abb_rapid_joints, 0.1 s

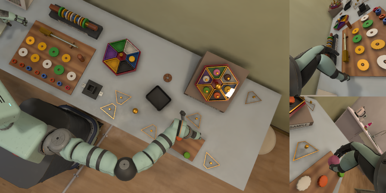R joints 89 109 -99 73 95 -71 99, 418 -747 115, -1 -1 -100, 9 -100 1, 30, tips 13 19 104, 20 60 105, 6 62 105. L joints 48 91 -25 103 135 -75 -13, 510 336 148, 0 0 -100, -55 84 0, 68, tips 13 1 104, 20 -79 105, 6 -80 105. Torso joints 152. Base. Camera 304 -505 1279, 15 5 -99, 46 -89 2
T_ROB_R: MoveAbsJ [88.7,109.1,-99.1,73.2,95.4,-70.5,98.5], vmax, fine, tool0;
T_ROB_R: g_MoveTo 29.6;
T_ROB_R: Set_thumb [12.8,18.5,104.5];
T_ROB_R: Set_index [20.2,59.8,105.1];
T_ROB_R: Set_middle [5.5,61.6,105.3];
T_ROB_L: MoveAbsJ [48.4,91.1,-25.4,103.4,134.9,-75.0,-12.8], vmax, fine, tool0;
T_ROB_L: g_MoveTo 67.5;
T_ROB_L: Set_thumb [12.6,0.7,104.3];
T_ROB_L: Set_index [20.2,-79.3,105.0];
T_ROB_L: Set_middle [5.8,-79.6,104.9];
Set_torso [152.0];
Set_base [0.0,0.0,0.0];

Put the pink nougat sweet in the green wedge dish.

T_ROB_R: MoveAbsJ [89.3,111.5,-96.4,85.2,91.2,-68.7,97.1], vmax, fine, tool0;
T_ROB_R: g_MoveTo 14.8;
T_ROB_R: Set_thumb [13.0,25.2,103.5];
T_ROB_R: Set_index [19.9,57.6,104.6];
T_ROB_R: Set_middle [5.5,58.4,105.0];
T_ROB_L: g_MoveTo 67.9;
T_ROB_L: Set_thumb [12.6,-0.1,104.3];
T_ROB_L: Set_index [20.2,-78.8,105.0];
T_ROB_L: Set_middle [5.7,-79.8,104.9];
Set_base [0.0,-0.1,0.0];
